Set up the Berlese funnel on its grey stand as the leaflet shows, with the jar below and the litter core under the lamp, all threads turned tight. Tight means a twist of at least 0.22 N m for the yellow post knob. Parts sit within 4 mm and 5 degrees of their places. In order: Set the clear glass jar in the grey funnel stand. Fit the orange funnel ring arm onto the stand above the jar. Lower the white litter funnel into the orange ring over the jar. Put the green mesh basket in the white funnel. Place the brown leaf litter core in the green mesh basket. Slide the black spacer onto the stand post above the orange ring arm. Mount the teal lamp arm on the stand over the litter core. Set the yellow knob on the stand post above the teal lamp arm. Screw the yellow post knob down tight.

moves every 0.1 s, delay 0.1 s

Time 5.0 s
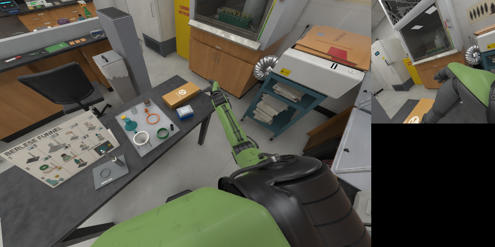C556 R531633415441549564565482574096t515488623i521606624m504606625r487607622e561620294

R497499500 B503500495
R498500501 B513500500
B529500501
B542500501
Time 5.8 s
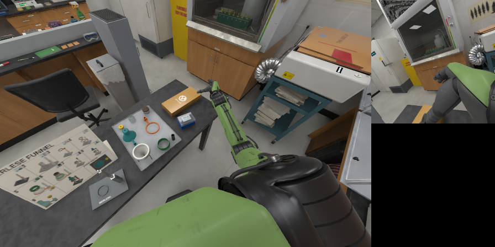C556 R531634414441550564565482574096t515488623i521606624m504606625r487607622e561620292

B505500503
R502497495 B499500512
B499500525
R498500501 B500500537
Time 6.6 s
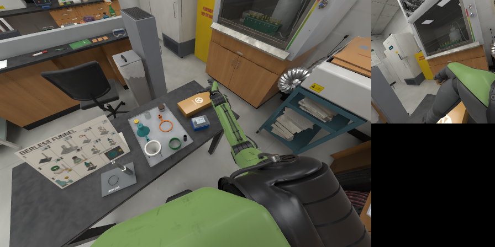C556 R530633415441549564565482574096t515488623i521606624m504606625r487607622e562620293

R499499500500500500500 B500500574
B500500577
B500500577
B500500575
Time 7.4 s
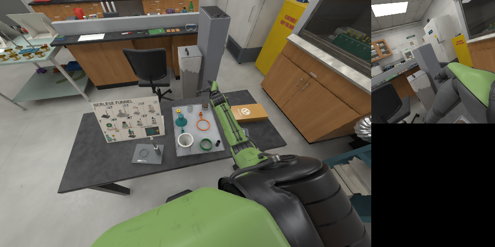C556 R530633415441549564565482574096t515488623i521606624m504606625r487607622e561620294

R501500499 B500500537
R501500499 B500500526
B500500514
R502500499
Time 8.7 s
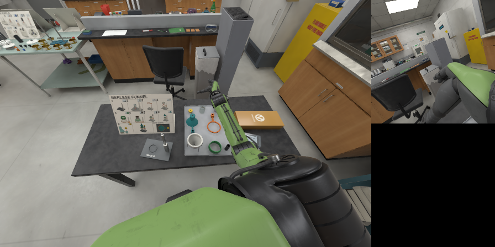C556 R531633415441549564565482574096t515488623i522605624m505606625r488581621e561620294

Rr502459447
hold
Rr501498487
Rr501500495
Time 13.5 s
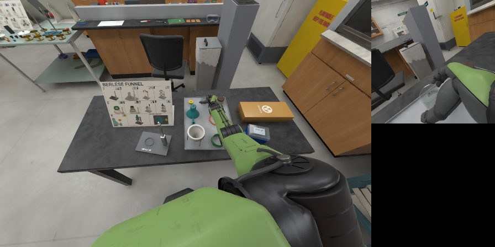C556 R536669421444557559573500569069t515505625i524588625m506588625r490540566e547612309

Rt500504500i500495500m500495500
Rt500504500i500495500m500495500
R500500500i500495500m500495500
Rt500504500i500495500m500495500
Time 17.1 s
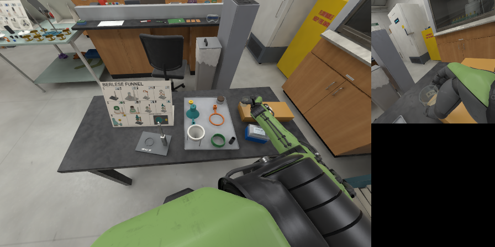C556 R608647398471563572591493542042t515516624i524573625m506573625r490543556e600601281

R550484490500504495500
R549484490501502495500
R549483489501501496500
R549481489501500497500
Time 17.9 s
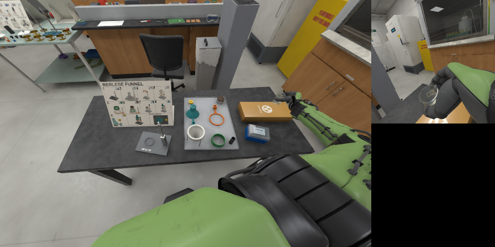C556 R652627389477563574589483542042t515516624i524573625m506573625r490543556e614576280

R534468491500496499500
R526471493499497500500
R518477495500498500500
R510485497500499500500
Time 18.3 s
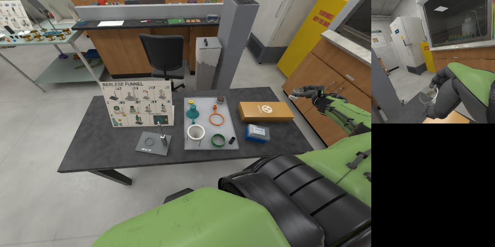C556 R663616386474564573587484546042t515516624i524573625m506573625r490543556e616567282

R504493499
R501498500
hold
hold
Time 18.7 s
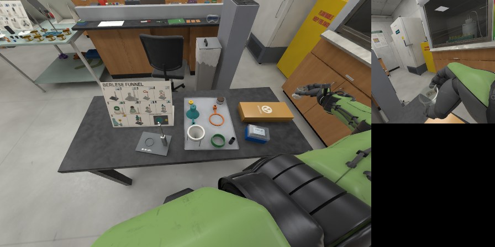C556 R663616386474564572587484546042t515516624i524573625m506573625r490543556e616566282

B500500502
B500500509
B500500518
B500500528
R498500502500499500500 B500500537
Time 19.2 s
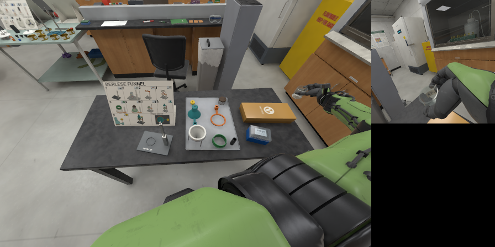C556 R663616386474564573587484546042t515516624i524573625m506573625r490543556e616566283

B500500545
R499499501 B500500553
B500500559
R498499500 B500500565
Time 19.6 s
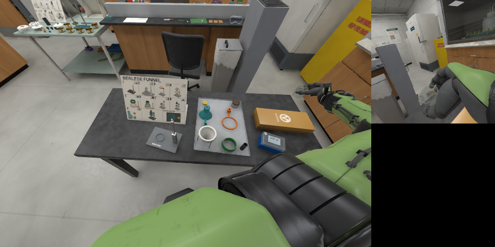C556 R663615386473564572587484547042t515516624i524573625m506573625r490543556e615565285

B500500570
R498499500 B500500575
B500500578
Rt501521496i498489498m501490498 B500500580
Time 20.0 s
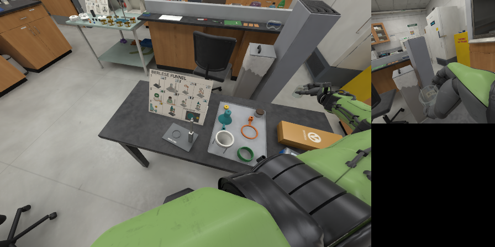C556 R662615386473564572587484547042t515516624i524573625m506573625r490543556e616565283

R499500500 B500500581
B500500581
B500500579
B500500577
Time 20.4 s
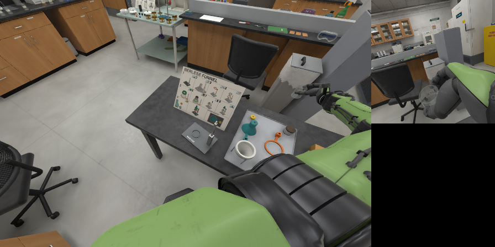C556 R662616386473564572587484547042t515516624i523573625m507573626r490543556e616566282

B500500573
B500500569
B500500563
R501499499 B500500556
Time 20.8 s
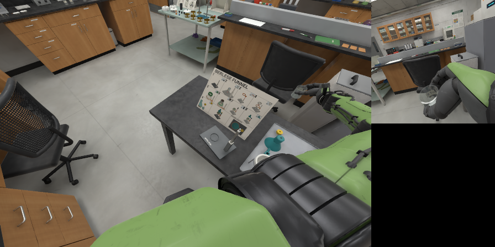C556 R662616386473564572587484547042t515516624i523573625m507573626r490543556e615565285

B500500549
B500500541
R501500499 B500500533
B500500524
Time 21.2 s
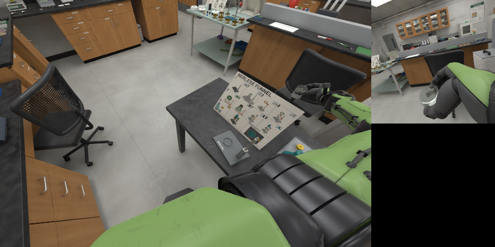C556 R663616386473564572587483547042t515516624i523573625m507573626r490543556e617566282

B500500514
R502499499
hold
hold
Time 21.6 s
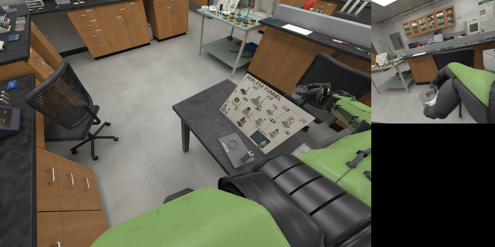C556 R663615386473564572587483547042t515516624i523573625m507573626r490543556e617565283

Rt503521496m499490497
hold
hold
R497496498500496502500
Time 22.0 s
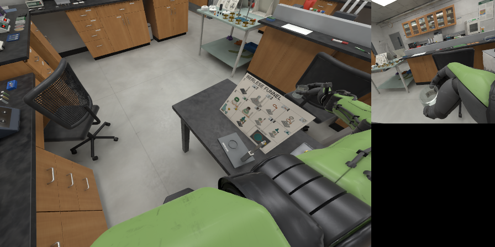C556 R663615386473564572587484547042t515516624i523573625m506573625r490543556e617565283

R495491496500491504500
R492488493499488506500
R489486490498485507500
R486484488498484508500
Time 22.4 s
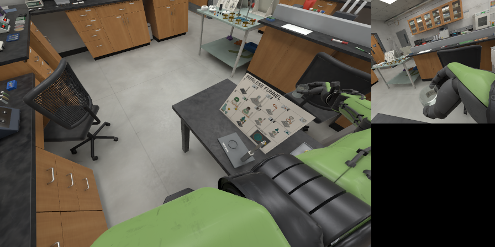C556 R659610383456562565578491561042t516516624i523573625m506573625r490543556e617562284

R484482486498483508500
R482480485498482506500
R480478486498481504500
R477476488499481503500
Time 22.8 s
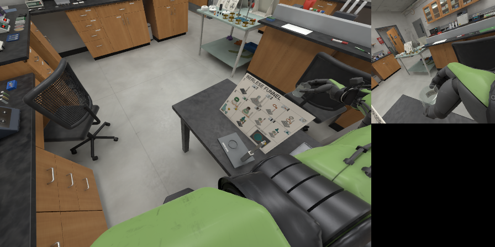C556 R652603377437559551563499578042t516516624i523573625m506573625r490543556e616559285

R475474490500481502500
R472477492500481501500
R469481494501480500500
R464489497501480500500
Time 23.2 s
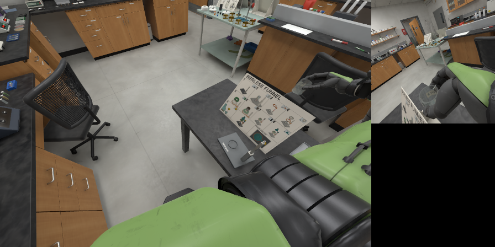C556 R639592372423558528535501594042t516516624i523573625m506573625r490543556e616554288

R459497499500481500500t501521496i500490498
R454508500500481500500
R451517500500482500500
R452524497500484500500
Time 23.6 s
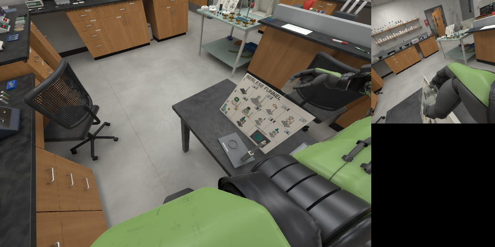C556 R619595371419558506507500600042t515516624i524573625m506573625r490543556e615552288

R455528494500486500500
R457531491500488500500
R459533488500489500500
R461535485500491499500
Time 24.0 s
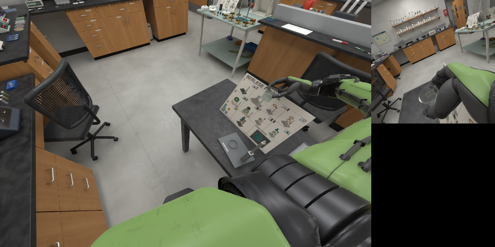C556 R600609366419558490488500599042t515516624i524573625m506573625r490543556e616555287

R464537483500493499500
R468538480500495499500
R472540477500497499500
R477541474500500500500
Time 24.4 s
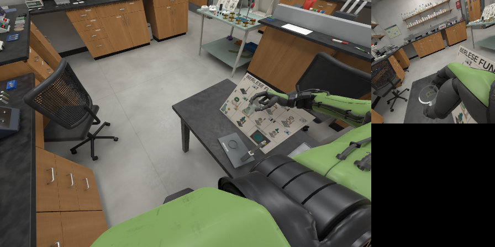C556 R587624359421559483480501598042t515516624i524573625m506573625r490543556e617560283

R481542471500502501500
R485543469501504501500
R488542468501505501500
R490540469500506500500
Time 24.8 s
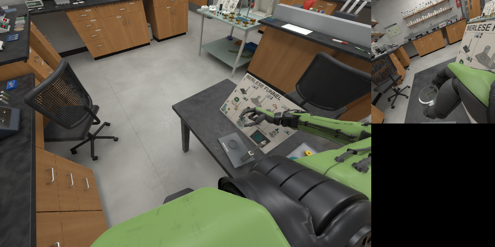C556 R579642346419558487484500599042t515516624i524573625m506573625r490543556e618571273

R492536471500507500500
R494527477500506500500
R496518484499504499500
R498509492
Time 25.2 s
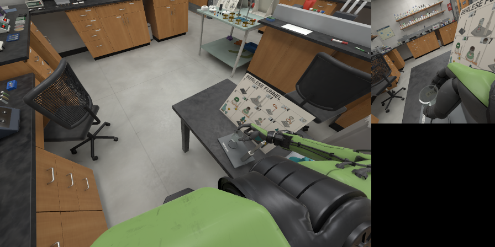C556 R576657334418558495493500600042t515516624i524573625m506573625r490543556e618580263

R499503498
hold
hold
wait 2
R500505498500502499500
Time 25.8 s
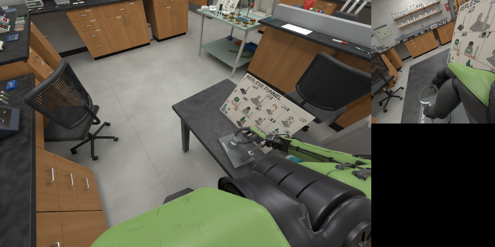C556 R576658334419558495494500600042t515516624i524573625m506573625r490543556e618580262

R500511497500504498500
R499511497500505498500
R499508498500504499500
R500506499500503500500
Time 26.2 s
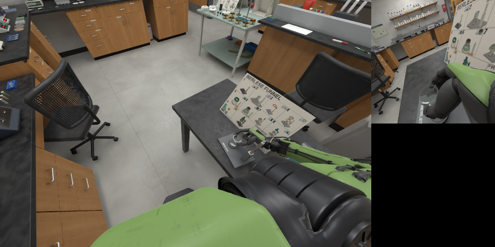C556 R576662333420560499499500600042t515516624i524573625m506573625r490543556e617583259

R500505500500503500500
R500505500500503500500
R500505500500503500500
R500505500500503500500
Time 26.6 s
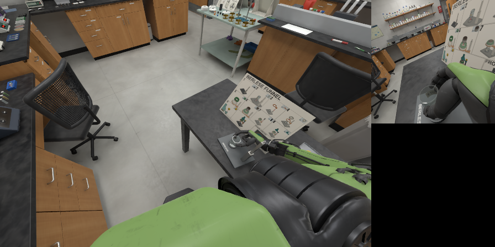C556 R576665333420560503505500600042t515516624i524573625m506573625r490543556e616585257

R500504499500502500500
hold
R500501500
hold
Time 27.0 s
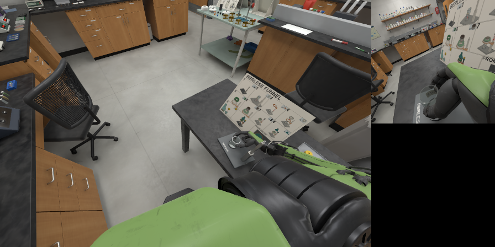C556 R576666333420560505507500600042t515516624i524573625m506573625r490543556e616586256

R500500500500500500500
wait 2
Rt501511498i499495499m500495498
Rt500501500i500499500m500499500
R499500500t500499500i500502500m500501500
Rt500498500i500503500m500503500
Rt500497500i500504500m500504500
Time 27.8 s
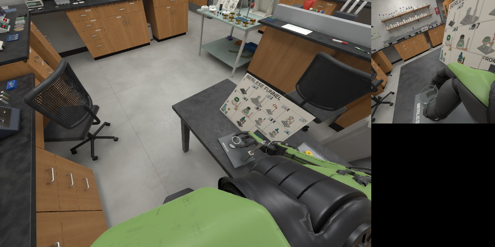C556 R576666333420560505507500600046t515514624i524575625m507575626r490543556e616587256

Rt500493500i500508500m500510500r500499502
Rt500493500i500508500m500509500r500499505
Rt500496500i500506500r500499505
Rt500499500r500499506
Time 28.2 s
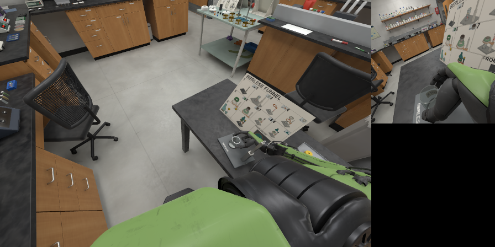C556 R576666333420560505507500600062t515507624i524584625m507585626r490541561e616587256

Rt500501500r500499505
Rr500499504
hold
Rr500500501
Rr500500501
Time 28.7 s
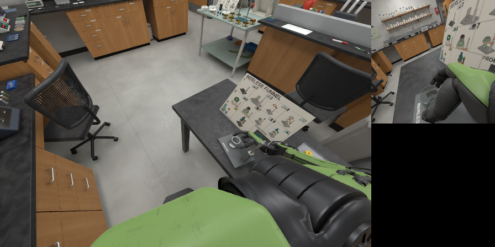C556 R576666333420560505507500600062t515508624i524585625m507585626r490540566e616587256

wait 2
R500494501500497500500
R500489501500494500500
R500485501500492501500
R500482501500490501500
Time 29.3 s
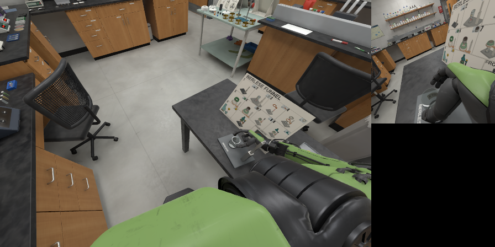C556 R576661333419559498497500600062t515508624i524585625m507585626r490540566e617583259

R500478503500488500500
R499476506501487498500
R498481513504488493500
R497488519507491488500
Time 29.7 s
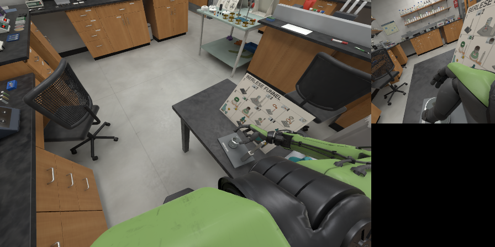C556 R576652337426565486479497598062t515508624i524585625m507585626r490540566e619573269

R497492522508493486500
R496493522509494486500
R497494522510494486500
R497494522510495485500
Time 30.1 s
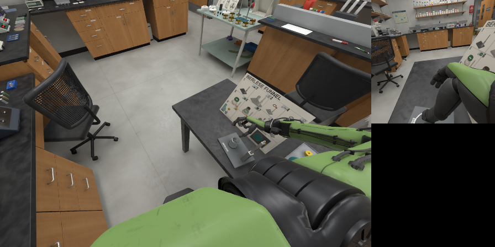C556 R575650345440580489470490595062t515508624i524585625m507585626r490540566e619566277

R497494521510495485500
R497494520510496486500
R498494520510496486500
R498493520510496485500
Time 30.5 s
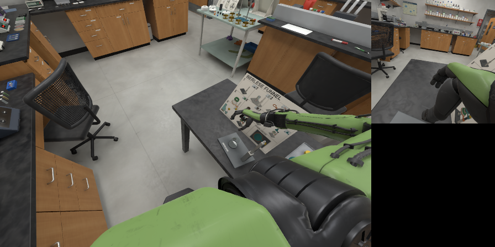C556 R575648356463593500460483590062t515508624i524585625m507585625r490540566e617560282

R497493519510497485500
R498492519511497486500
R499491518511497486500
R499491516511498485500
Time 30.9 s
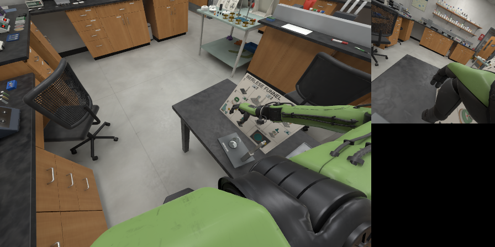C556 R575645363481597513452479585062t515508624i524585625m507585626r490540566e616556286

R499490516511498485500
R499489515510498485500
R500487514510499485500
R501486514511499486500
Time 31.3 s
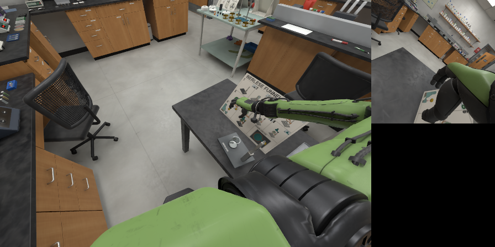C556 R576639372505595530444478580062t515508624i524585625m507585626r490540566e616553288

R501485513511499486500
R502484512511499485500
R503483511510499485500
R503481511510499485500
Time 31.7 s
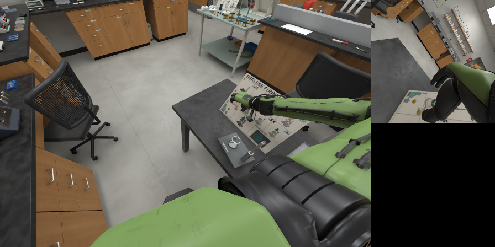C556 R578632378525586545438478576062t515508624i524585625m507585626r490540566e616554287

R503480511510499485500
R504479510510500485500
R504477510510500484500
R505476510509500484500
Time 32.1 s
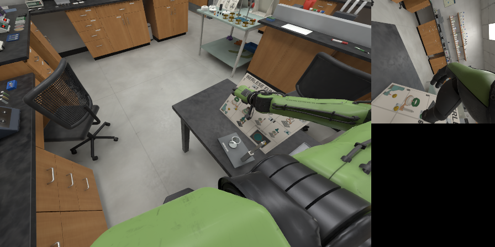C556 R580623382541572556434482573062t515508624i524585625m507585626r490540566e616558286

R505475510509500484500
R505475511508500484500
R505476510507500485500
R504478509506500486500
